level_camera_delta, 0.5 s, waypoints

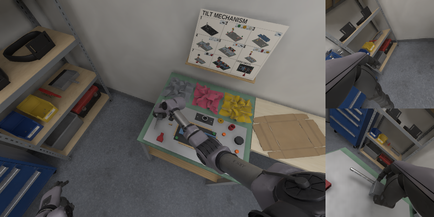R -21 862 433, 0 100 0, -95 0 32, 20, tips 11 22 124, 23 70 125, 5 44 70, -11 40 62, -27 38 57. L -447 779 -23, 0 100 0, 58 0 -81, 96, tips 15 12 123, 26 -105 124, 5 -106 125, -16 -106 122, -40 -102 103. Base. Head -36 60. Camera 1668, 0 87 50, 100 0 0

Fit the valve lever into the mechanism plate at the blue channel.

R525405486502501499486t507531490i497470488m500500495r500501495l500501497 L500500500 E500500
